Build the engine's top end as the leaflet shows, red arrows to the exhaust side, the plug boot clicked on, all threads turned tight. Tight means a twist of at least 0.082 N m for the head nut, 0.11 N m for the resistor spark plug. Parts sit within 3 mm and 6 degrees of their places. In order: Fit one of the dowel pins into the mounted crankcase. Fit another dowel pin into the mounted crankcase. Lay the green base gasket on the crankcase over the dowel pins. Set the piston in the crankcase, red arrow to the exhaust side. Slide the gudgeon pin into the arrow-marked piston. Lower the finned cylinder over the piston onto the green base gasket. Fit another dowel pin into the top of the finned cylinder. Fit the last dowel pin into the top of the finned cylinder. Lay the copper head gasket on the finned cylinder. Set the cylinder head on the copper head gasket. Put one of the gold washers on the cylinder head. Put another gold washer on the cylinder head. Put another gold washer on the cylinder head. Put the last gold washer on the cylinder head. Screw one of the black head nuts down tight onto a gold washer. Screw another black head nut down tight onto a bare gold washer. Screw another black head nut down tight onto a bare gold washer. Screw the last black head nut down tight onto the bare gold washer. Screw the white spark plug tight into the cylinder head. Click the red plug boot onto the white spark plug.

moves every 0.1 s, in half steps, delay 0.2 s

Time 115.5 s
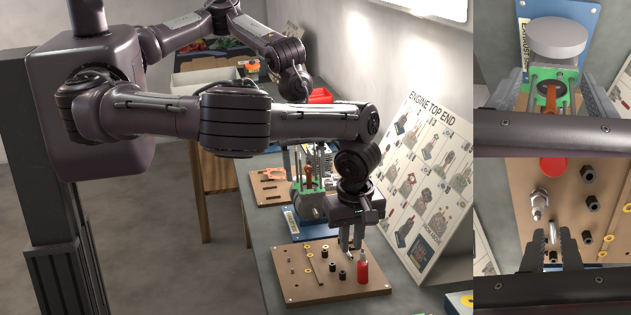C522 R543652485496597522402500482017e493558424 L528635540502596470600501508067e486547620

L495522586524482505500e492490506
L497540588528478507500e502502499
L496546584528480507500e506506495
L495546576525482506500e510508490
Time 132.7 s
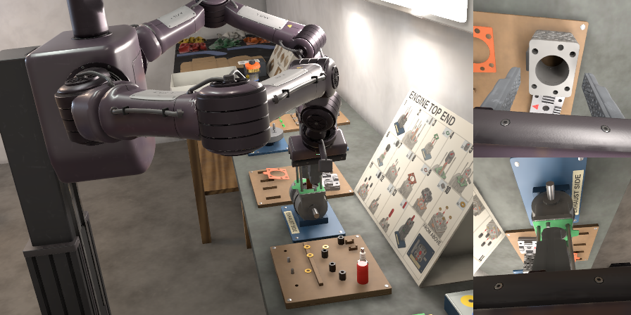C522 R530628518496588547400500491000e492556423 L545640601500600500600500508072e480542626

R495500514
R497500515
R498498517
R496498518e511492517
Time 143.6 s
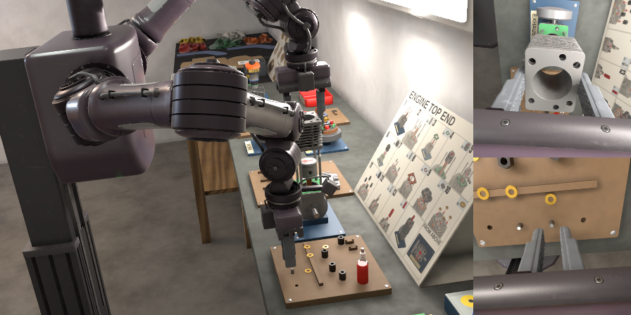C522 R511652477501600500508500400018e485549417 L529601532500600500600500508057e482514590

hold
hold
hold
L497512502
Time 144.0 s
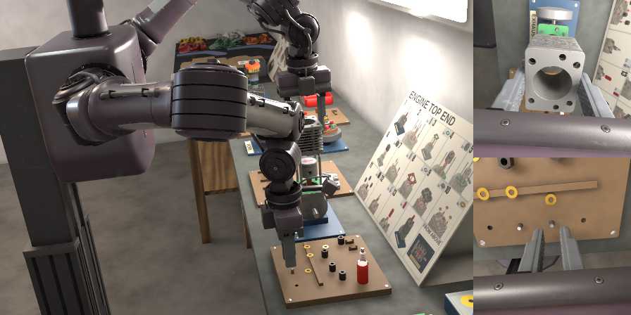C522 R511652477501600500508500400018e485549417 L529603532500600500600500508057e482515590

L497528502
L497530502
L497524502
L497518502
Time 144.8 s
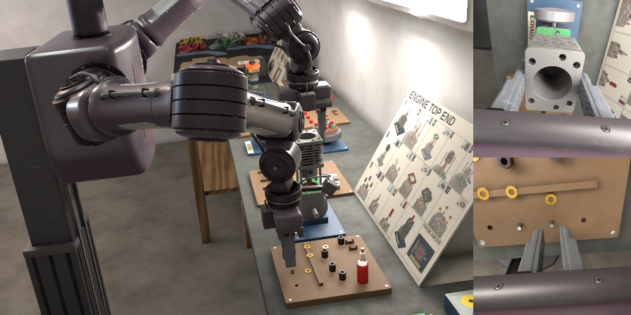C522 R511652477501600500508500400018e485549417 L529612532500600500600500508057e485519591

hold
L497498502
L497514502
L497530502
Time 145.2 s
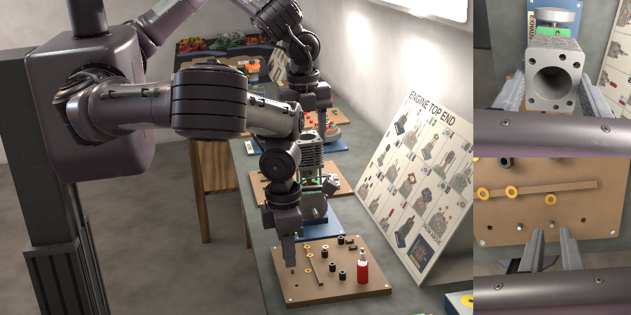C522 R511652477501600500508500400018e485549417 L529612532500600500600500508057e485519591

L497540502e512518493
L497540502e513518490
L497534502
L496528501
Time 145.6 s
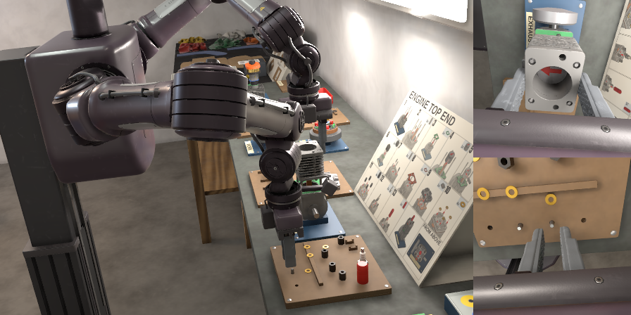C522 R511652477501600500508500400018e485549417 L529619532500600500600500508057e487522590

L497520502
L497514502
L498506501
hold
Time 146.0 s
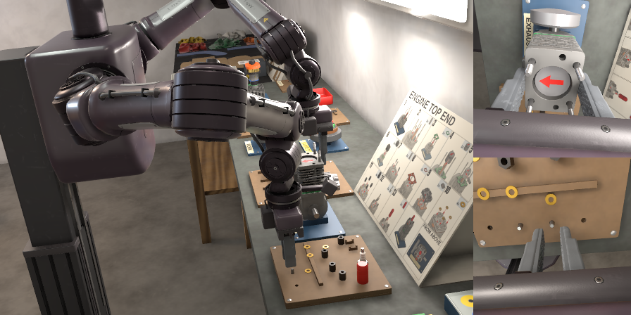C522 R511652477501600500508500400018e485549417 L529626532500600500600500508057e489525590

hold
L498502501500500500511
hold
hold
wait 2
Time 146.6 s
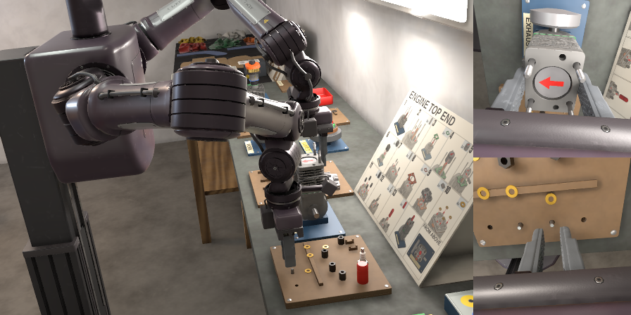C522 R511652477501600500508500400018e485549417 L529626532500600500600500508057e490526590

hold
R497498502 L495498504
hold
hold
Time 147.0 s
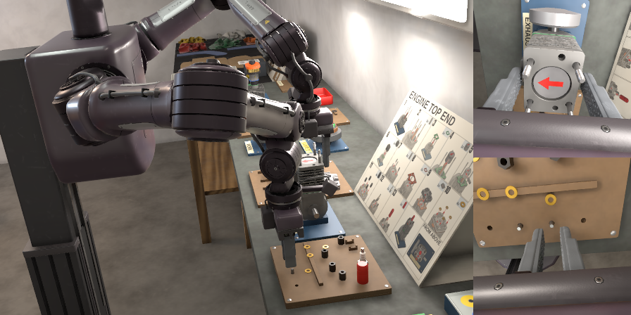C522 R511652477500600500508500400018e485549417 L529626532500600500600500508068e490526590

hold
R498514501
R496526501
R496526501
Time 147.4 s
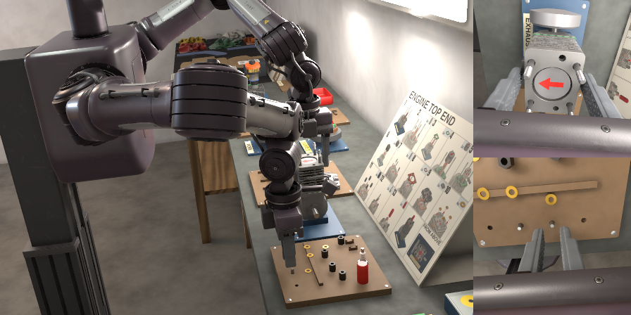C522 R511652477501600500508500400018e485549417 L529626532500600500600500508068e490526590

R498516501500500500500
R498508501e503512500
hold
hold
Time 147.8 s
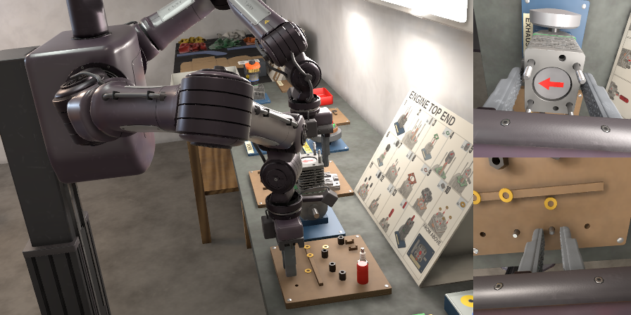C522 R511657477500600500509500400018e487551418 L529626532500600500600500508068e490526590

R497498502500500500482
hold
hold
R498498501
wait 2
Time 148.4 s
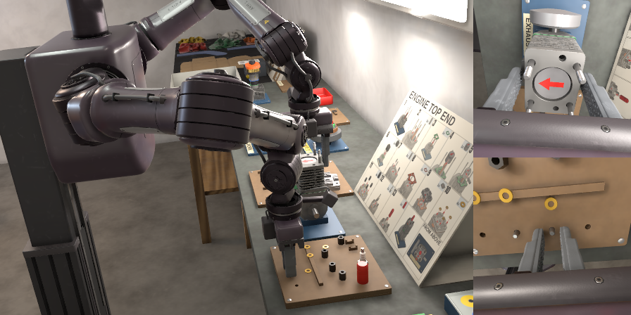C522 R511657477500600500508500400018e487552417 L529626532500600500600500508068e490526590

hold
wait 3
R498476504 L498472501
R501452512 L497444502
R505438534 L494428509502496499500
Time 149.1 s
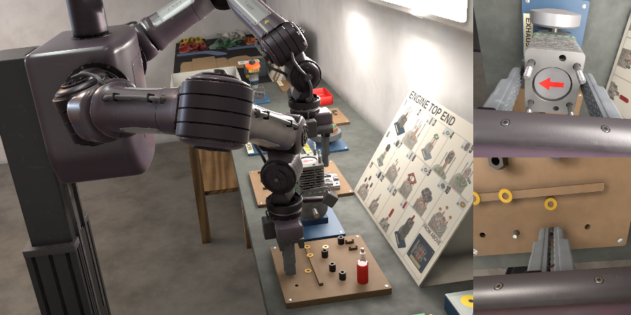C522 R511657477500600500508500400005e487552417 L529626532500600500600500508068e490526590

R510436556 L490428523503488500519e476464508
R516432568 L482454556504470502500e477474530
R519432574e532454561 L475486587508452504500
R520432575e526444568 L472518599511444504500
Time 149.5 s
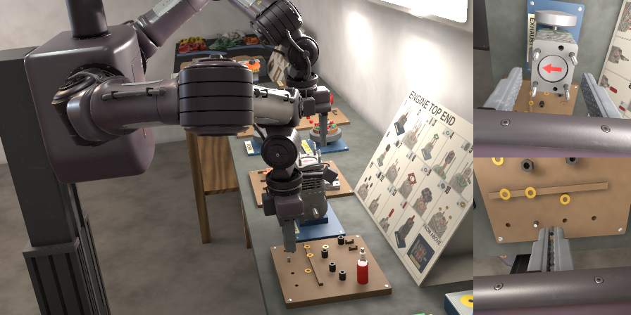C522 R513645484500600500508500400005e489547421 L528612534500600501599500512068e485519592

R519432574e519446568 L471540595511442504500
R517432572e512444569 L471552585509442506500
R518432569e508448570 L472556582509444508500
R519430571e502448572 L472556582507444510500
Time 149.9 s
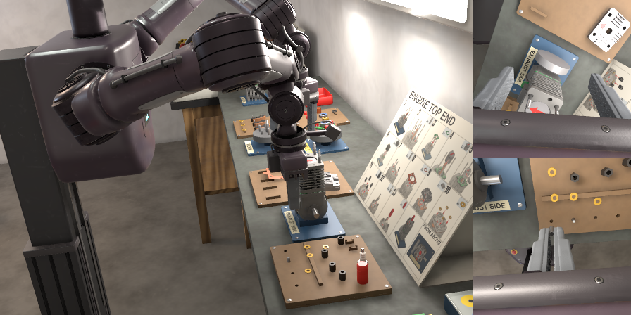C522 R518630500500600500509500400005e494536434 L523615554496600507586500551087e482520605

R517432572e497450575 L471558580506444508500
R519432574e497460575 L471558580506444508500
R518438577e492464579 L472558579506444511500
R521464580e493474590 L474556578503444510500
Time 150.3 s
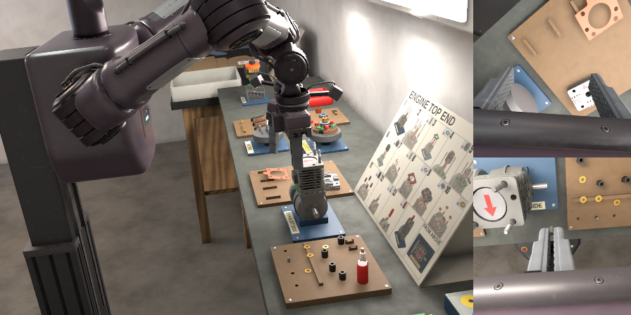C522 R522615516500600500508500400005e494523450 L518628572486599509557501582087e481529616

R523494583e504498595 L473556576503446510500
R518522569e512518579 L475554569502450509500
R512540546 L481552557502458509500
R506546518 L487546532501474504500
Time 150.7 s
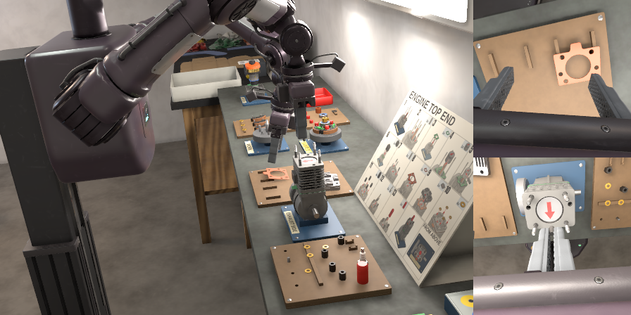C522 R527607534500600499508499400005e493518469 L512641590475597503517501599087e477538628

R500542500 L494536509501488502500
R497524492 L497520500
hold
R496498498
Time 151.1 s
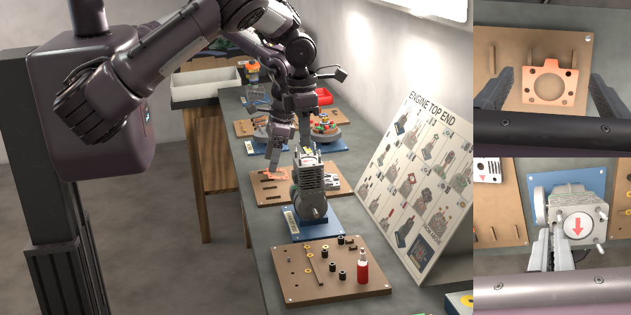C522 R529617541500600500509500400005e496524476 L509652598471596497494501600087e475545633

hold
hold
hold
R498500494 L498496494
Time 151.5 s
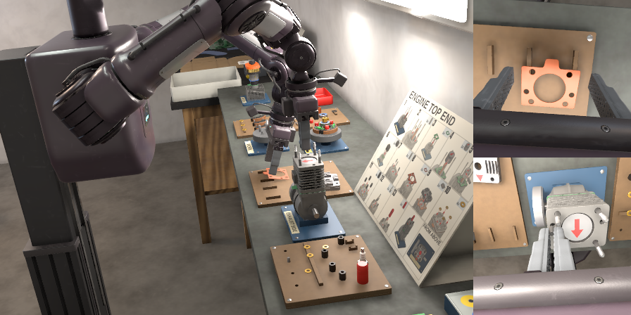C522 R529618540500600500508500400005e497524475 L509653598471596498494501600087e475546633

R498500491 L500496493
hold
L498498497
R497498500
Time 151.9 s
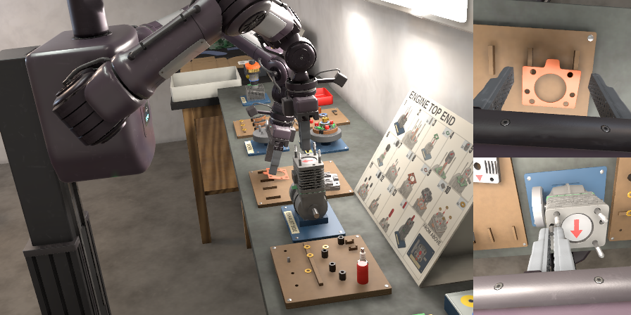C522 R529618540500600500508500400005e497524475 L509652598471596498495501600087e476546632

hold
hold
R499502498
R497506500
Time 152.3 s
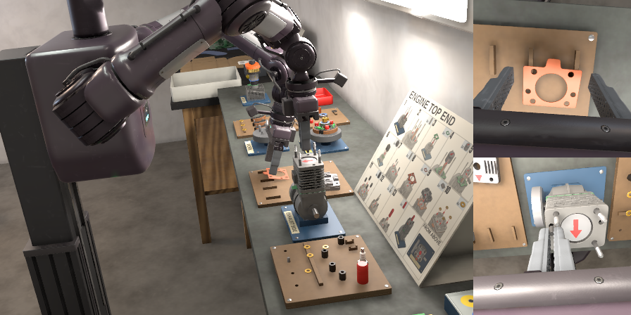C522 R529618540500600500508500400005e497524475 L509652598471596498495501600087e476546632

R497508500
R498510497
R498510497
R498510497
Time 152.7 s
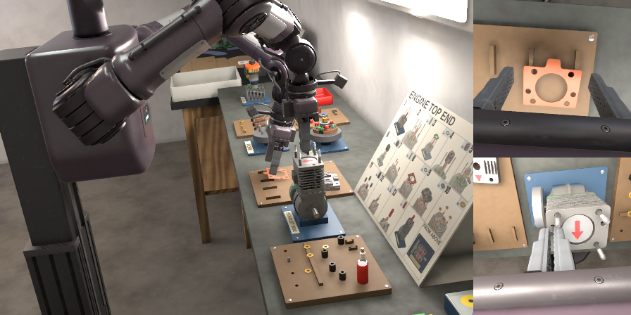C522 R529619540500600500508500400005e497525475 L509652598471596498495501600087e476546632

R499508498
hold
hold
R498512497
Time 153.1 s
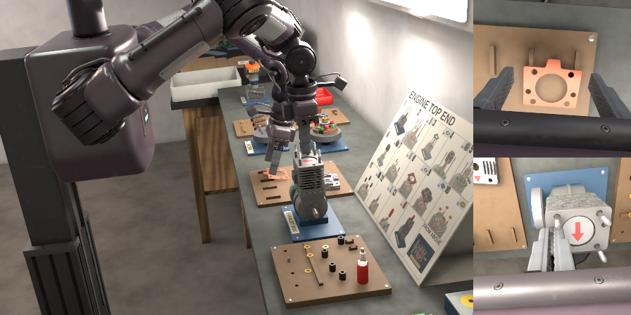C522 R529620540500600500508500400005e498525475 L509652598471596498495501600087e476546632

R498516497
R498520497
R498522497
hold
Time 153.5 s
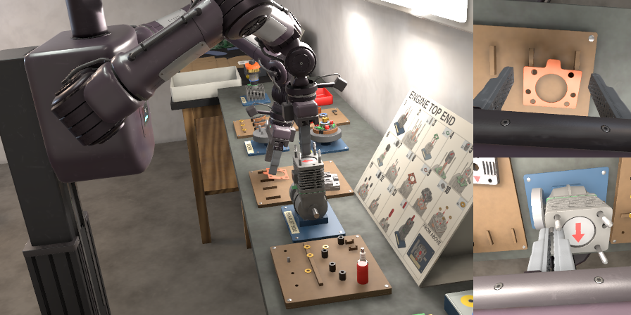C522 R529620540501600500508500400005e498526475 L509652598471596498495501600087e476546632

R498518497
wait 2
R498508497
R498500497500500503510
R498500497498500501508
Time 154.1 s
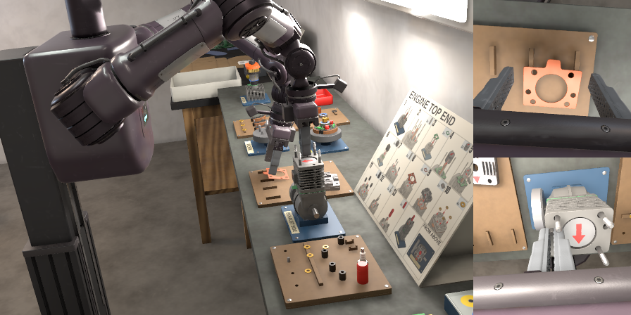C522 R529621540501600500508500400005e498526476 L509652598471596498495501600087e476546632

hold
R496500498
hold
hold
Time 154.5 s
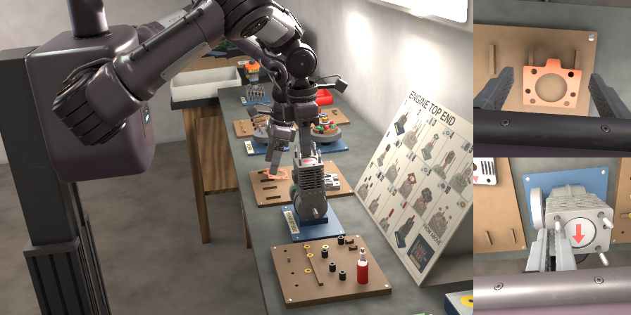C522 R529621540500600499508499400014e498526476 L509652598471596498495501600087e476546632

hold
hold
R498472497
R497448492502500499506
R489444468
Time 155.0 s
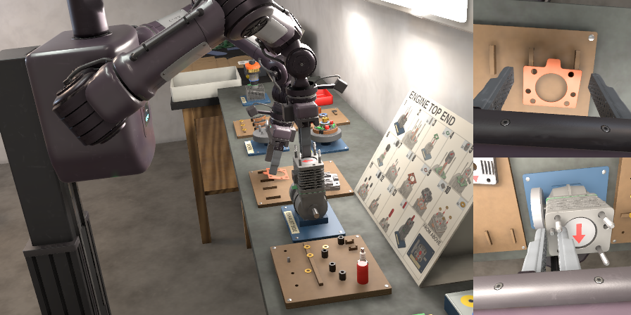C522 R529621540500600499508499400013e498526476 L509652598471596498495501600087e476546632

R476454443
R471468419
R467482407e481482419
R467508410
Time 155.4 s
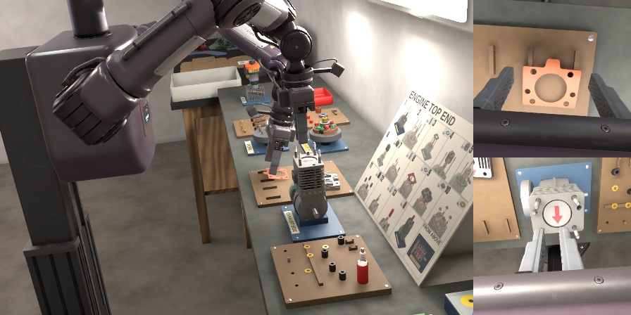C522 R526610532501600500508500400019e495520468 L509652598471596497495501600087e476546632

R467536417
R471562426
R475574434
R477578437
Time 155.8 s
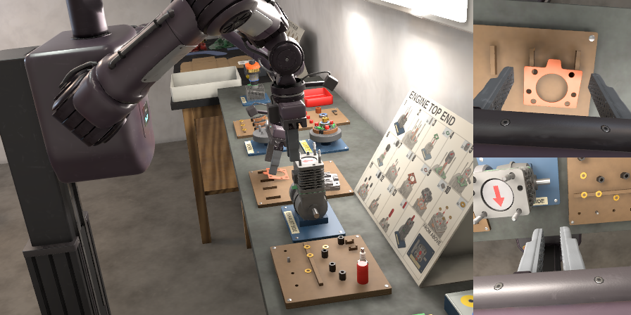C522 R519614513501600500508500400019e491519449 L509652598471596498495501600087e476546632

R477578437e503534460
R476578438e501532464
R477576440e501540462
R479572446e503556458
